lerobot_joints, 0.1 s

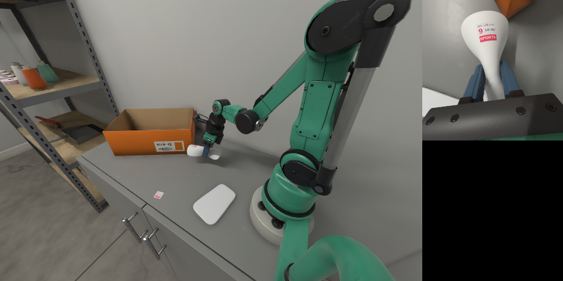R joints 20 9 148 8 77 147, 269 -70 59, 26 5 -96, 22 -98 0, 21. Camera 45 265 402, 42 -69 -59, -85 -52 0
{"j1.pos": 19.8, "j2.pos": 8.7, "j3.pos": 148.0, "j4.pos": 8.2, "j5.pos": 77.0, "j6.pos": 146.7, "grip.pos": 28}

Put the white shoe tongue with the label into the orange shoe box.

{"j1.pos": 19.8, "j2.pos": 8.3, "j3.pos": 147.6, "j4.pos": 8.2, "j5.pos": 77.0, "j6.pos": 146.7, "grip.pos": 28}
